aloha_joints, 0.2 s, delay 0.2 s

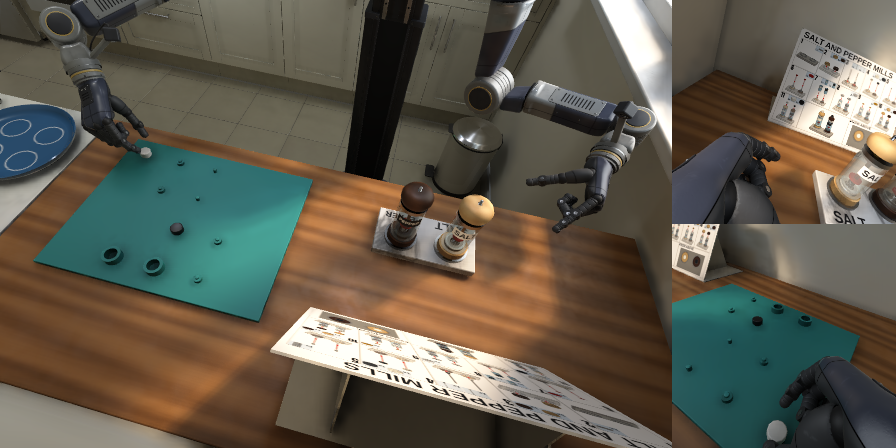R joints 82 62 -79 49 107 -75 -48, 443 -484 906, -12 46 -88, 97 25 0, 22, tips 15 21 125, 15 73 125, 7 43 75, -10 40 66, -21 39 60. L joints 79 15 -18 84 71 -93 -12, 403 389 951, 30 -81 -50, -94 -34 0, 72, tips 15 12 123, 15 -106 124, 6 -44 74, -10 -40 66, -22 -39 59. Torso joints 652. Base. Camera 928 48 1463, -57 -8 -82, -24 97 7
[1.370, 0.265, -0.307, 1.465, 1.246, -1.625, -0.203, 0.75, 0.015, 0.012, 0.123, 0.015, -0.106, 0.124, 0.006, -0.044, 0.074, -0.010, -0.040, 0.066, -0.022, -0.039, 0.059, 1.423, 1.076, -1.371, 0.855, 1.876, -1.309, -0.844, 0.23, 0.015, 0.021, 0.125, 0.015, 0.073, 0.125, 0.007, 0.043, 0.075, -0.010, 0.040, 0.066, -0.021, 0.039, 0.060, 0.652, 0.000, 0.000, 0.000]

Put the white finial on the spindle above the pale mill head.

[1.370, 0.266, -0.307, 1.465, 1.246, -1.625, -0.203, 0.75, 0.015, 0.012, 0.123, 0.015, -0.106, 0.124, 0.006, -0.043, 0.075, -0.010, -0.040, 0.066, -0.021, -0.039, 0.060, 1.395, 1.048, -1.362, 0.799, 1.867, -1.295, -0.889, 0.23, 0.015, 0.021, 0.125, 0.016, 0.072, 0.126, 0.006, 0.044, 0.075, -0.010, 0.040, 0.067, -0.021, 0.038, 0.059, 0.652, 0.000, 0.000, 0.000]
